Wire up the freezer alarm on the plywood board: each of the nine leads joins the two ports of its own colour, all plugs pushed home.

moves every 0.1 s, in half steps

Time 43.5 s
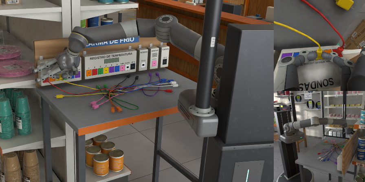C521 R406654690458584535419483444011t500482657i530627655m500516660r470627655e532580659

R503504498t500496500m500503500
R506502494t500494500i500499501m500505500r500499501
R507498491t500496501m500505501e508500505
R508490490i500498501m500504500
R512480481i500499501m500501500r500499501
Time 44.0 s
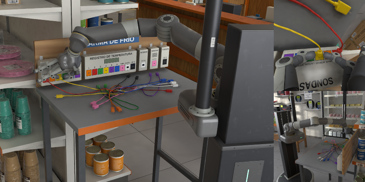C521 R407653688458584534419483444023t500476657i530625657m500522660r470626656e534579660

R517470474499502498500
R524460462499508498500r500499501
R531458454499516498500i500499501
R536468446500538496500e487454470
R538484443499560491500e459464450
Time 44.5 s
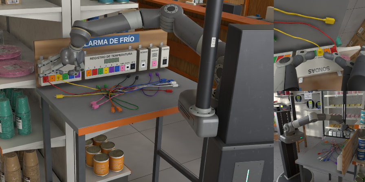C521 R416644676468585542409484463023t500476658i530625657m500522660r470625657e536568657

R538496438498572489500e437474433
R540500439496580489500e430486425
R541500440496582489500e430500425
R540500442494582490500e432512429
R540502442493584492500e441522435
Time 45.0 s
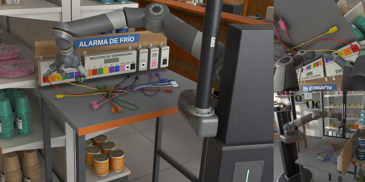C521 R428644660511588546408492537022t500476658i530625657m500522660r470625657e519565639

R541502443493584492500e448530445
R541500443491582493500
R540500442490582494500
R540502442489582497500
R539502444489582497500
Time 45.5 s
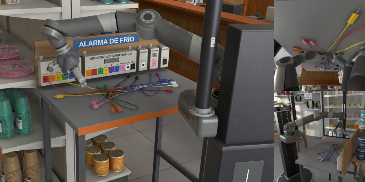C521 R440644643540590516462500592022t500476658i530625657m500522660r470625657e511570630

R537500448488578500500e513514534
R530502449489576502500e532512553
R529502455490570503500e538510564
R524502458490564503500e550512568
R523502461490562503500e554518571
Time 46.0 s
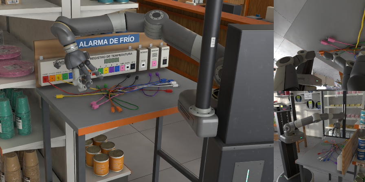C521 R448644630537591482527508596022t500476658i530625657m500522660r470625657e519573644

R521504462493560504500e563528574
R521504462494558506500
R521506462492560507500
R522510463493560509500
R522512463495558508500e574550561
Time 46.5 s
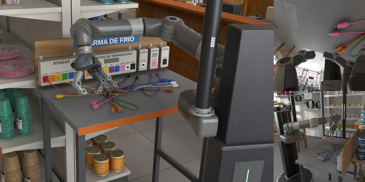C521 R454646619515592463574514566022t500476658i530625657m500522660r470625657e538581663

R518524468497548507500e561556548
R512542477496534505500
R505550488497520502500
R502548496
R502538499
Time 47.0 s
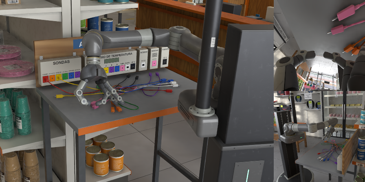C521 R456658615504591459587517547022t500476658i530625657m500522660r470625657e548593671

R500526500
R499514505
R499508514i500501499
R500506528e510508506
R500500539e514510508
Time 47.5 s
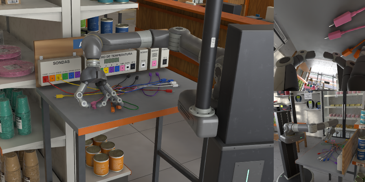C521 R456660618505592460587515547022t500476658i530627655m500522660r470625657e547594671

R499486533i500499501e513500506
R500472519i500497502e508484502
R505454513e510470501
R516438519500500496500i500499501e512462500
R538446533498500489500
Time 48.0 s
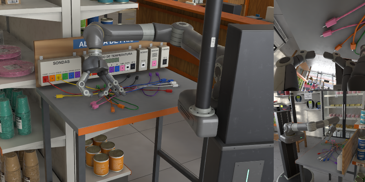C521 R458649625507591459587515547022t500476658i530625657m500522660r470625657e550589672

R558464551499498482500
R572482566497496476500e527460503
R577494571496498474500e528472504
R565500559497498479500e523478503
R546500542500498484500e511480498
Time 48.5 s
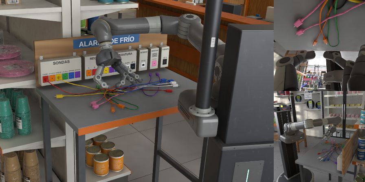C521 R477645642524587458588499548022t500476658i530624657m500522660r470625657e558580673

R525500522501498490500
R510500508500498496500
hold
R500502500
hold
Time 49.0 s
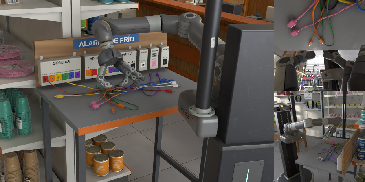C521 R479645643527587458587497549022t500476658i530624657m500522660r470625657e559578673

hold
R498510489500510500500
R497522479500522500500
R495536468500534500500
R492546456500544500500e538568524
